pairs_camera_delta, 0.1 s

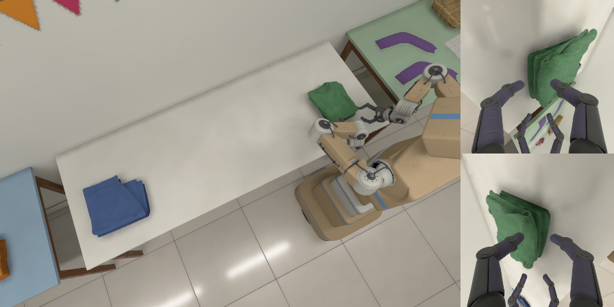R 762 -233 1572, -46 -18 87, 38 85 38, 44, tips 0 -31 146, 0 30 146. L 625 -163 1552, 4 -42 91, -37 -85 -38, 44, tips 0 31 146, 0 -30 146. Base. Camera 1512, -2 -33 -94

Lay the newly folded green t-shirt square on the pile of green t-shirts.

R: position x=+1 y=-6 z=-7 rotation rx=-1.2 ry=+2.1 rz=+0.9 grip=+5 thumb thumb_x=+0 thumb_y=-5 thumb_z=+0 index index_x=+0 index_y=+5 index_z=+0 | L: position x=-4 y=-3 z=-8 rotation rx=-2.5 ry=-0.9 rz=-1.2 grip=+5 thumb thumb_x=+0 thumb_y=+5 thumb_z=+0 index index_x=+0 index_y=-5 index_z=+0
